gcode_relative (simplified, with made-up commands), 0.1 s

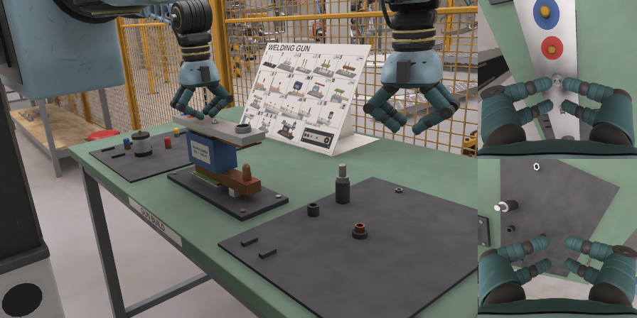R 461 -384 165, 0 0 -100, 32 -95 0, 18, tips 19 -17 109, 19 17 109, -19 17 109, -19 -16 109. L 330 39 149, 0 0 -100, 99 -16 0, 12, tips 19 14 109, 19 -14 109, -19 -13 109, -19 13 109. Base. Camera -129 -778 381, 52 79 -33, 81 -58 -9

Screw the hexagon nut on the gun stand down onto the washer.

T1 G91 G1 X0.0 Y0.0 Z0.0 A0.0 B0.0 C0.0 S17.9
T2 G91 G1 X2.8 Y1.9 Z-0.7 A-0.1 B0.4 C12.8 S11.0
